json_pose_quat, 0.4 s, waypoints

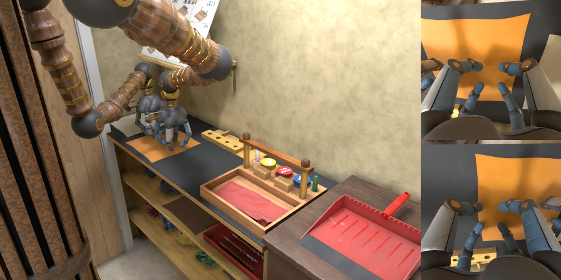R 519 310 841, -1 8 -100, 72 69 5, 55, tips 0 -37 179, 37 0 179, 0 38 179, -37 0 179. L 520 463 842, 0 -10 -100, -69 72 -7, 55, tips 0 37 179, 38 0 179, 0 -37 179, -37 0 179. Base. Camera -171 -857 1531, 54 71 -46, 78 -63 -5
{"right": {"position": [0.519, 0.310, 0.841], "rotation": [0.019, -0.391, -0.919, -0.033], "gripper": 0.055, "thumb": [0.000, -0.037, 0.179], "index": [0.037, 0.000, 0.179], "middle": [0.000, 0.038, 0.179], "ring": [-0.037, 0.000, 0.179]}, "left": {"position": [0.520, 0.463, 0.842], "rotation": [0.018, 0.374, -0.926, 0.045], "gripper": 0.055, "thumb": [0.000, 0.037, 0.179], "index": [0.038, 0.000, 0.179], "middle": [0.000, -0.037, 0.179], "ring": [-0.037, 0.000, 0.179]}, "base": [0.000, 0.000, 0.000]}

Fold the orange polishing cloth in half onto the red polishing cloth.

{"right": {"position": [0.522, 0.328, 0.824], "rotation": [0.016, -0.391, -0.919, -0.039]}, "left": {"position": [0.522, 0.480, 0.827], "rotation": [0.017, 0.375, -0.926, 0.042]}}
